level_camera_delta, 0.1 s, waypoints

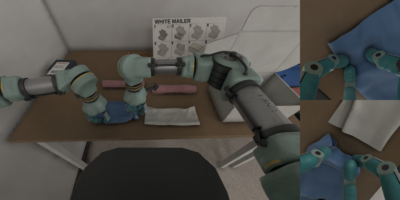R -57 490 344, 0 100 0, -8 0 -100, 27, tips 0 -41 147, 11 6 147, 9 -5 129. L -218 518 319, 0 100 0, 0 0 100, 23, tips 0 35 146, 10 -6 146, -10 -6 146. Base. Head 0 50. Camera 533, 0 77 64, 100 0 0

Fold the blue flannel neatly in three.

R500500500500500500499t500500500i499499499m500500500 L500502500500499500496t500493502i500501501m500501500 B500500500 E498500
